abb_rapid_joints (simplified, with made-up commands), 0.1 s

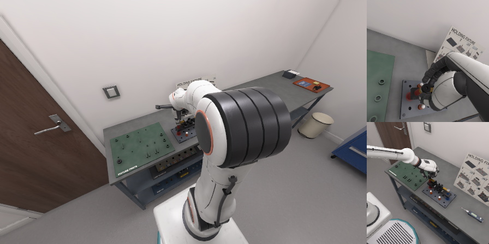R joints 14 -2 126 -28 26 24, 563 -137 165, -1 0 -100, 89 -46 -1, 30, tips 21 40 177, 34 92 178, 9 92 177, -14 57 94, -31 55 84. Torso joints 525. Base. Head -28 45. Camera 13 117 745, 63 -34 -70, -47 -88 0
MoveAbsJ [14.0,-2.2,125.6,-28.3,26.1,24.4], v10, fine, tool0;
g_MoveTo 30.1;
Set_thumb [21.5,40.5,176.6];
Set_index [33.7,92.0,177.9];
Set_middle [8.7,91.7,177.5];
Set_ring [-14.3,57.2,93.7];
Set_little [-30.6,55.2,84.5];
Set_torso [525.3];
Set_base [0.0,0.0,0.0];
Set_head [-28.3,44.6];

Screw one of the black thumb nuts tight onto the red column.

MoveAbsJ [17.1,-2.4,125.7,-10.3,23.2,0.7], v800, fine, tool0;
g_MoveTo 29.9;
Set_thumb [21.4,40.5,176.6];
Set_middle [8.6,91.0,177.5];
Set_ring [-14.3,57.3,93.3];
Set_little [-30.0,55.3,84.3];
Set_base [0.1,0.2,0.0];
Set_head [-28.2,44.6];
